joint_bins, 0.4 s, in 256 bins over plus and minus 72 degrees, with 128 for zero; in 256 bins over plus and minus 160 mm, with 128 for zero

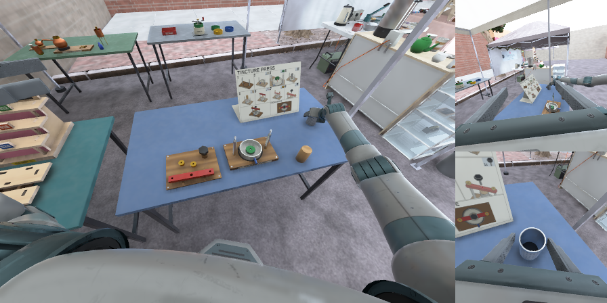R joints 56 24 -39 46 -151 44 21, 942 -394 52, 73 -9 -68, -12 -99 0, 86. L joints 9 48 69 131 -63 88 -1, 371 438 515, 76 -65 -7, -65 -76 5, 128. Torso joints 725. Base. Camera 129 13 663, 60 9 -79, 16 -99 0

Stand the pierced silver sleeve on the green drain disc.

128 128 128 128 128 129 128 107 128 128 128 128 128 128 128 255 128 128 128 128
